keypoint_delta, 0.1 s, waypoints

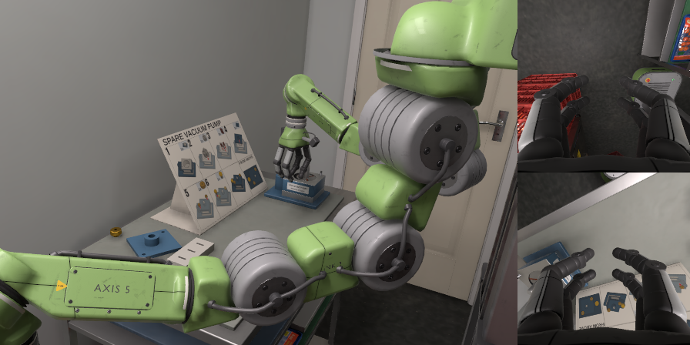R 124 469 1214, 0 100 1, -75 0 -66, 26, tips 19 -21 147, 18 21 146, -18 21 147, -18 -21 146. L -265 545 388, 0 100 0, 51 -1 86, 43, tips 18 30 146, 18 -30 147, -18 -30 147, -18 30 147. Base. Camera 644, 2 36 93, 100 -5 0

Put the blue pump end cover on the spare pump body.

R499501502504500503498500497t500500500i500500500m500500500r500500500 L500499502502501504497501497t500500500i500500500m500500500r500500500 B501497486
